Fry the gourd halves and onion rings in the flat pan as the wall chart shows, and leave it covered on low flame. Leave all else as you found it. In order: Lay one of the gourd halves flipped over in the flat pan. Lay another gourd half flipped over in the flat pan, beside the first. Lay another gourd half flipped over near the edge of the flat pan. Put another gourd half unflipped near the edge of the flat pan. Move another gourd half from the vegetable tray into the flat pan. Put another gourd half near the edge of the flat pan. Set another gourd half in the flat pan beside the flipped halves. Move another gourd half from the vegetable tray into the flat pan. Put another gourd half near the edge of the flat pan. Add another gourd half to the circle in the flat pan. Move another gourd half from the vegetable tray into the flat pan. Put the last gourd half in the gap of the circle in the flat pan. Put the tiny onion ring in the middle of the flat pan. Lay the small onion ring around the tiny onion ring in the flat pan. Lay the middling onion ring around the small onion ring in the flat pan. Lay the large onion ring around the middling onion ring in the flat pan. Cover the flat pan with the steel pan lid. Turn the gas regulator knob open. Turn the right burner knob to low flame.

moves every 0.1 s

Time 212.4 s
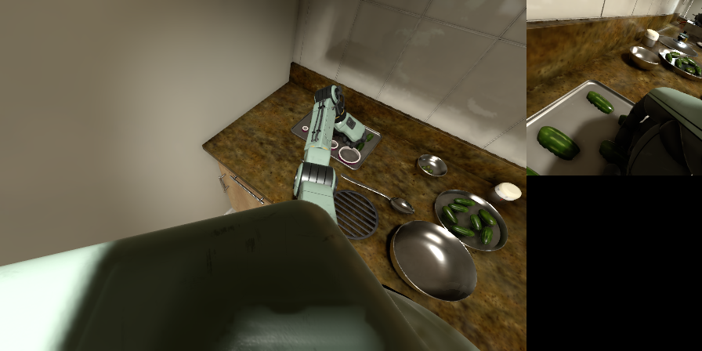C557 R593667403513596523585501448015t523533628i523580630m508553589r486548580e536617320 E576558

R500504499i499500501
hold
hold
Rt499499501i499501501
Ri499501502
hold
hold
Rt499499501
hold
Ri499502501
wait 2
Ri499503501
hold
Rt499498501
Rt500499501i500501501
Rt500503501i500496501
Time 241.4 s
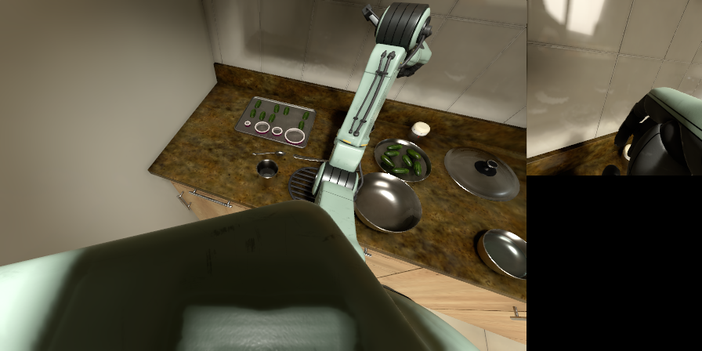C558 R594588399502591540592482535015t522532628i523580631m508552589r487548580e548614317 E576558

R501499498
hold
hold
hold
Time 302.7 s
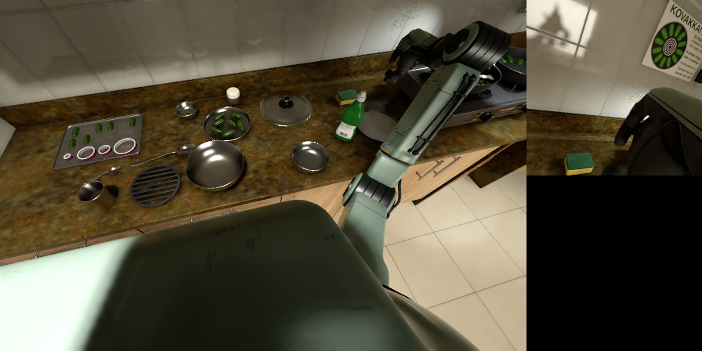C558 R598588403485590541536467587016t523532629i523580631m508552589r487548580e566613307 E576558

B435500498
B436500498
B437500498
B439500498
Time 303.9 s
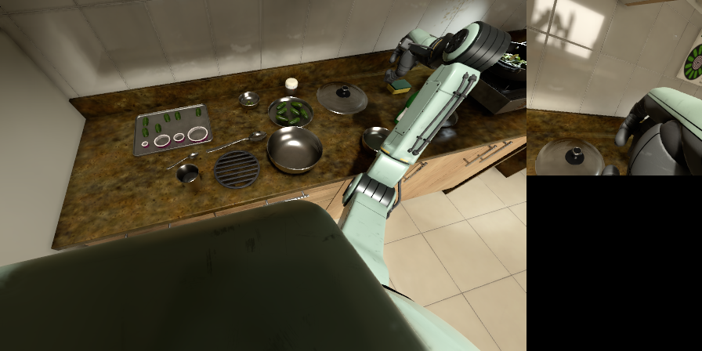C558 R598588403485590541536466587016t523532629i523580631m508552589r487548580e564613306 E576558

B455500499
B457500499
B460500499
B463500499
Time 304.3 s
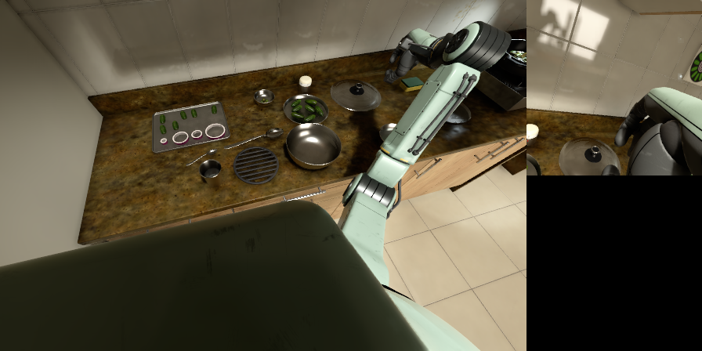C558 R598588403485590541536466587016t523532629i523580631m508552589r487548580e567613307 E576558

B465500499
B468500499
B471500499
B474500499
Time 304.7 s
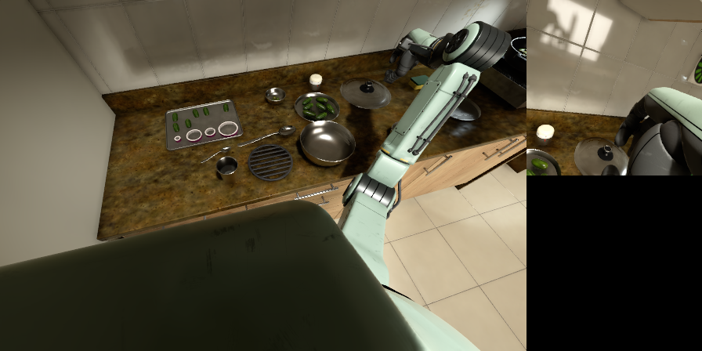C557 R598588403485590541536466587016t523532629i523580631m508552589r487548580e567613307 E576558

B476500499
B479500499
B482500500
B486500500
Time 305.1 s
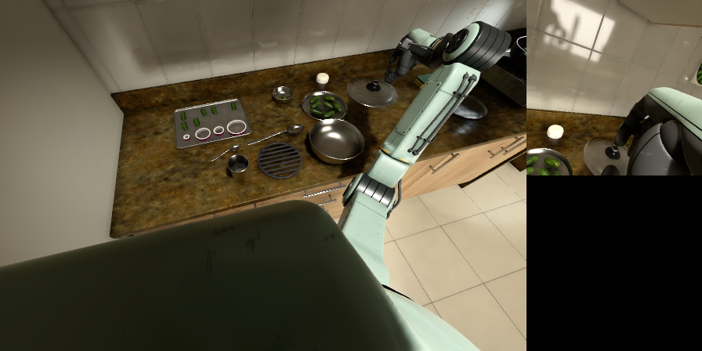C557 R598588403485590541536466587016t523532629i523580631m508552589r487548580e566613307 E576558

B489500500
B491500500
B494500500
hold
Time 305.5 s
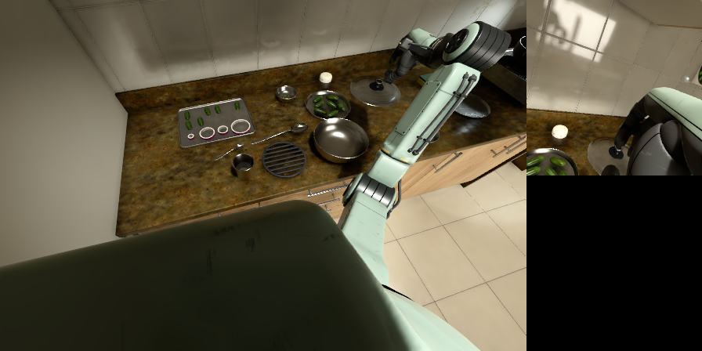C558 R598588403485590541536466587016t523532629i523580631m508552589r487548580e567613307 E576558

hold
hold
B500500501
B501500505
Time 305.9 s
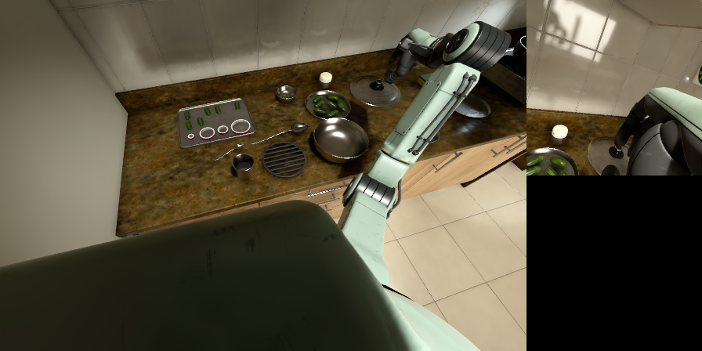C558 R597588403485590541536467587016t523532629i523580631m508552589r487548580e566613307 E576558

B503500513
B505500521
R500501501 B506500528
B508500535
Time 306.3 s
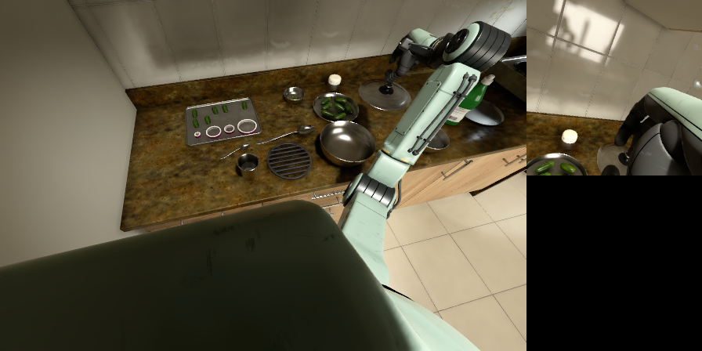C558 R597588403485590541536467587016t523532629i523580631m508552589r487548580e566613307 E576558

B509500541
R499499501 B511500547
R499500501 B512501552
B513501556
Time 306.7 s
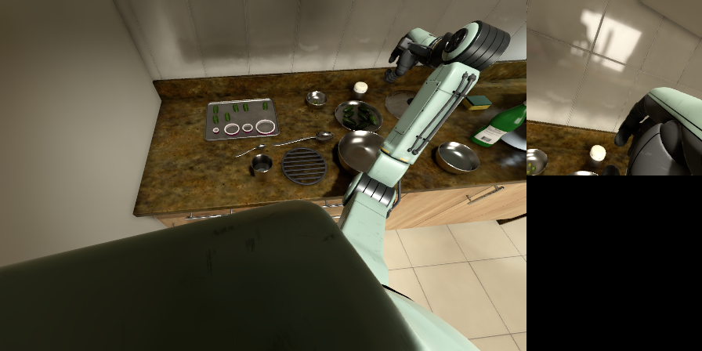C557 R597588403485590541536466587016t523532629i523580631m508552589r487548580e566613307 E576558

B513501559
B514501562
B515501565
B516501567
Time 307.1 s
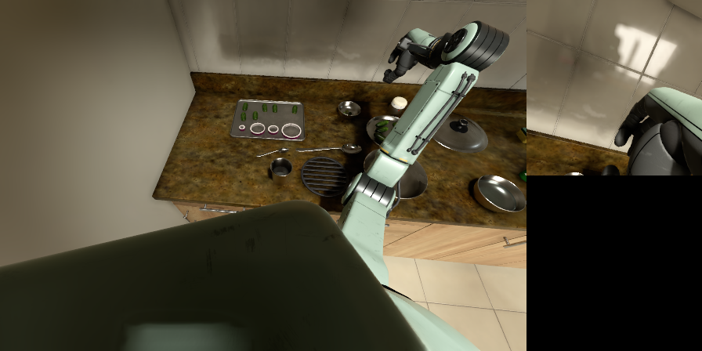C557 R597588403485590541536467587016t523532629i523580631m508552589r487548580e566613307 E576558

R500500500 B516501568
B515501567
B515501565
B514501563
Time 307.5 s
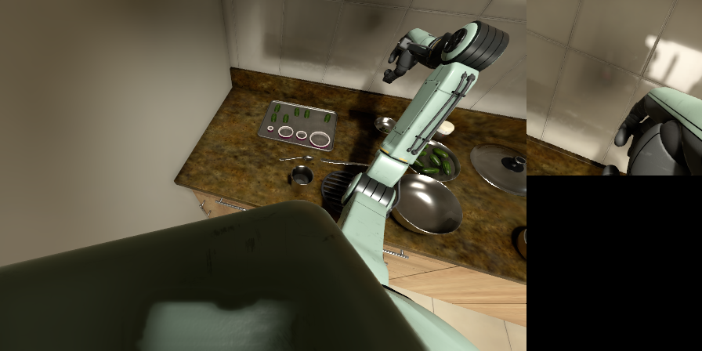C558 R597588403485590541536467587016t523532629i523580631m508552589r487548580e566613307 E576558

B514501560
B513501557
B512501553
B511501547
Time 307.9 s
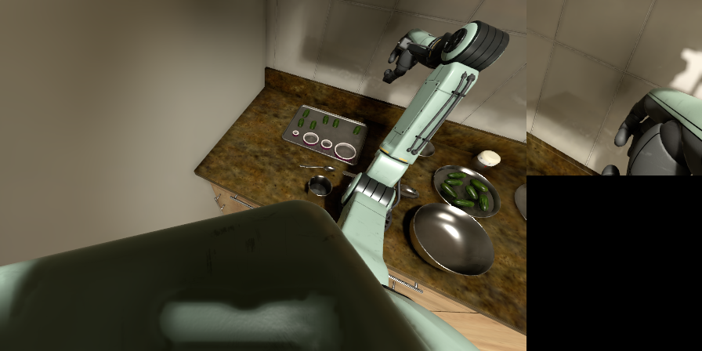C558 R597588403485590541536467587016t523532629i523580631m508552589r487548580e566613307 E576558

B510501541
R501499499 B508501535
B506501529
B505500522
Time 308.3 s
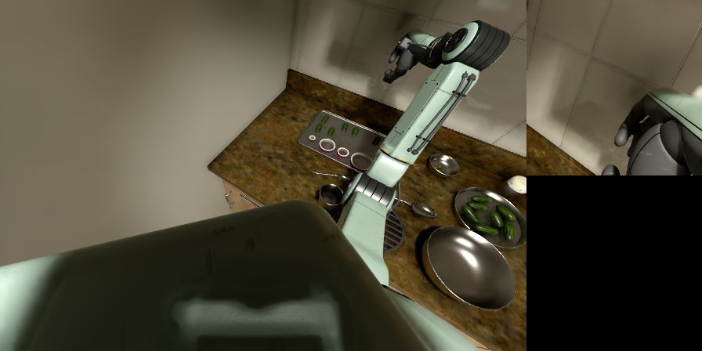C558 R597588403485590541536467587016t523532629i523580631m508552589r487548580e566613307 E576558

R500500499 B504500515
R502500499 B502500508
hold
R500499499
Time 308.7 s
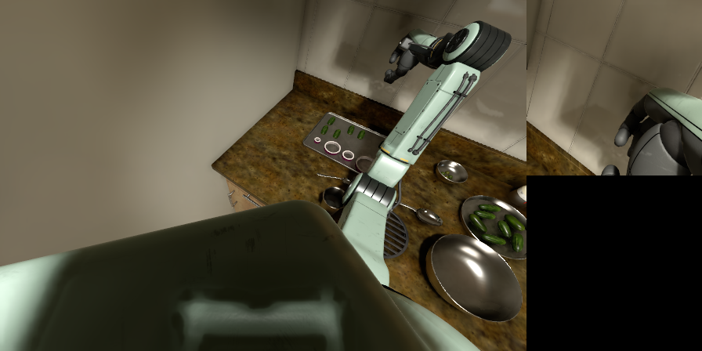C558 R598588403485590541536467587016t523532629i523580631m508552589r487548580e566613307 E576558

hold
hold
hold
R497511505496511502500
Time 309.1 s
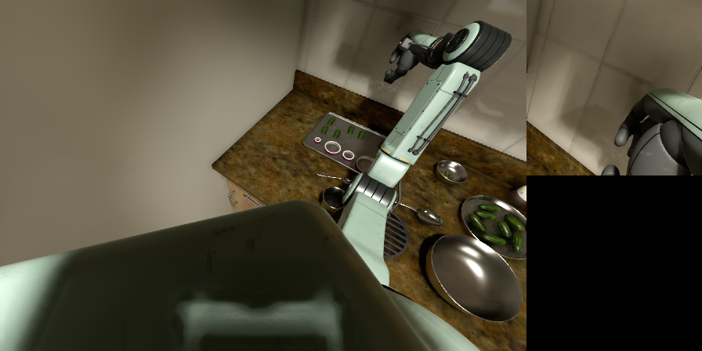C558 R598588403485590541536467587016t523532629i523580631m508552589r487548580e567613307 E576558

R493522510493521504500
R489527512492525504500
R490527511492526503500
R491528509492526503500
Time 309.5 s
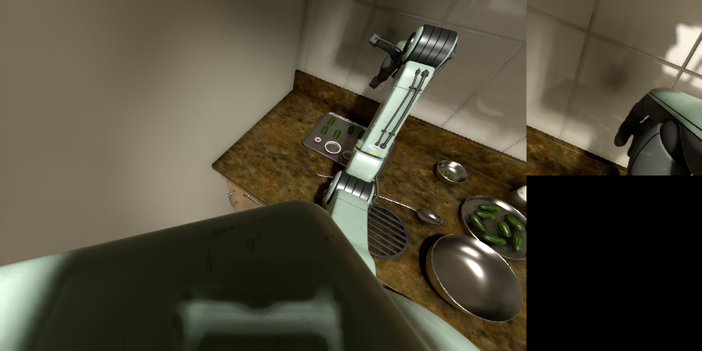C558 R595599407492593535566479572016t523532629i523580631m508552589r487548580e555617312 E576558

R491529507493526503500
R489530506493527502500
R488531505493527502500
R487532503494527502500
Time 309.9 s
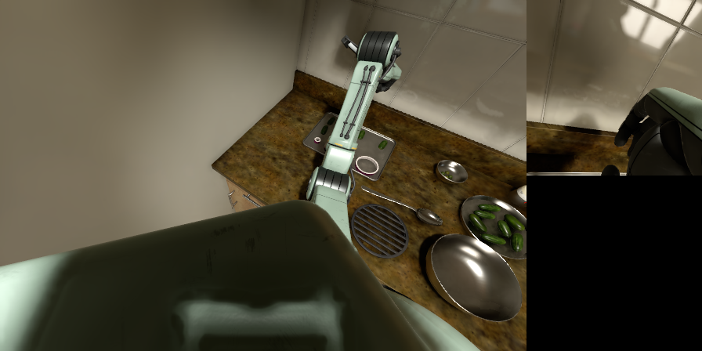C558 R590612409499596526590489542016t523532629i523580631m508552589r487548580e543618317 E576558

R488533502494526502500
R488533500494526502500
R487533499494527502500
R486534498495527502500
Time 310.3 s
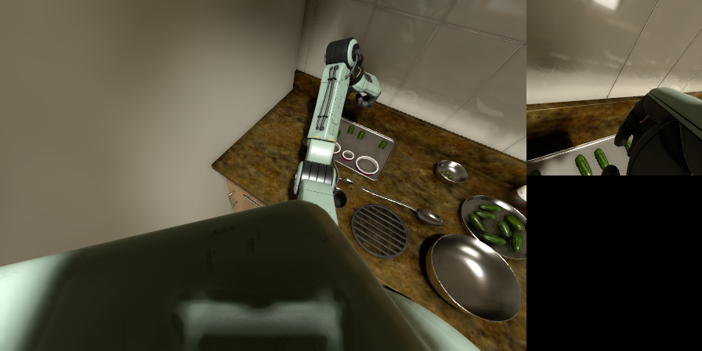C558 R585627409504598517600495504016t523532629i523580631m508552589r487548580e534615321 E576558

R486533497495526502500
R487530495495524502500
R488528494496523501500
R489526494496521501500
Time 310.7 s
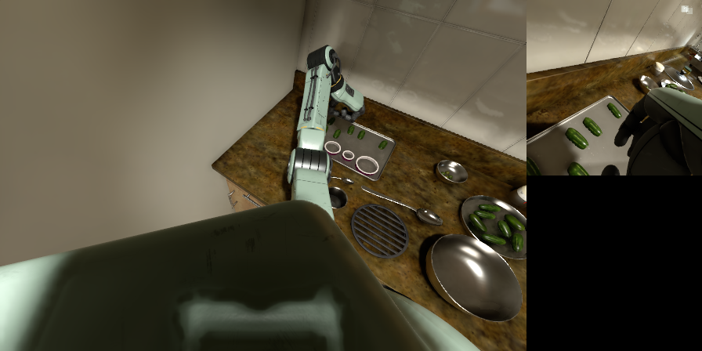C558 R579641407507599509594496467016t523532629i523580631m508552589r487548580e530608326 E576558

R489522493497519502500
R490519493498517502500
R494512495498511501500
R498504498
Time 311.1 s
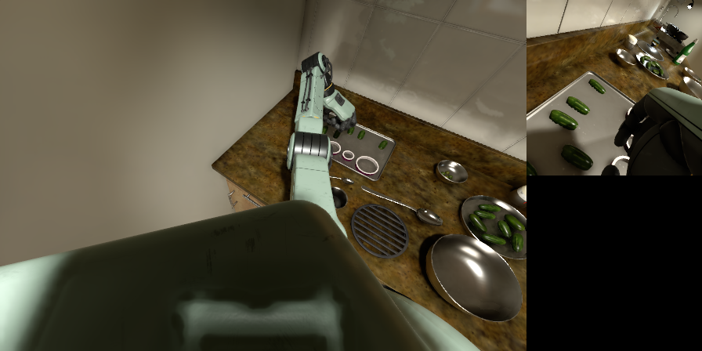C558 R576649404507600503584496445016t523532629i523580631m508552589r487548580e529598331 E576558

hold
hold
R506509503506500498500
R512519507512500495500
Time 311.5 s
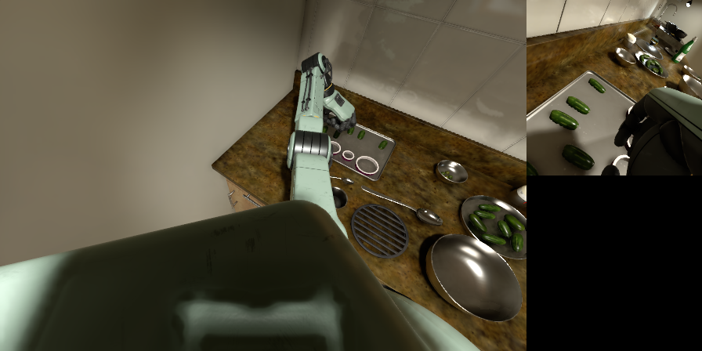C558 R576651405508599506583497445016t523532629i523580631m508552589r487548580e530600330 E576558

R514524507514500494500
R513523507513500494500
R509521505510501496500
R505518503506501498500
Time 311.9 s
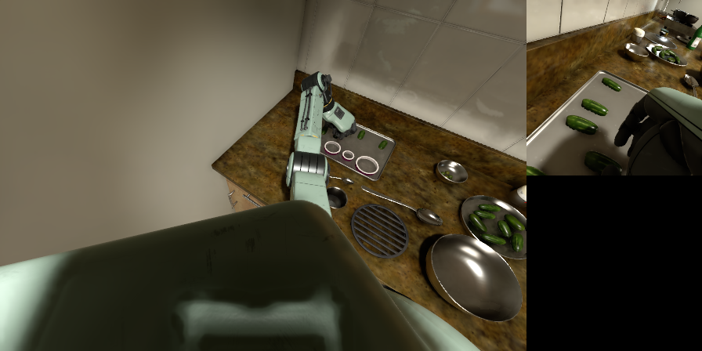C558 R582661409515596524583501444016t523532629i523580631m508552589r487548580e530612324 E576558

R503514501
R502511500
R504507498
R506504495
